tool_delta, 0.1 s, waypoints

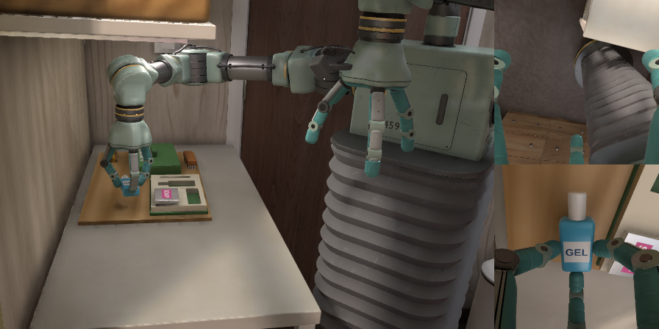R -239 414 965, -2 100 -1, 99 2 -10, 38, tips 0 -27 146, 24 14 146, -22 13 146. L 179 194 630, 0 100 0, -81 0 58, 142, tips 0 82 147, 71 -41 147, -71 -41 147. Base. Camera 488, 2 34 94, 100 -6 0

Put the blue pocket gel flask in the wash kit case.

R533527477501501456485t500508497i490494496m509495497 L500500501500500500500 B500500500
